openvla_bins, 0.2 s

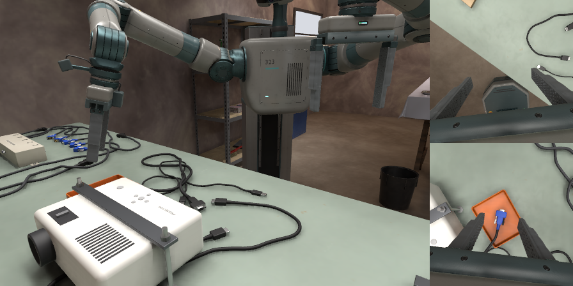R -297 20 675, -22 94 25, -20 -29 94, 72. L 275 -82 562, 4 95 30, -100 6 -6, 127. Camera 1137, -4 -95 -30

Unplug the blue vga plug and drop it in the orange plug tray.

128 128 128 128 128 128 144 115 138 135 127 106 121 221
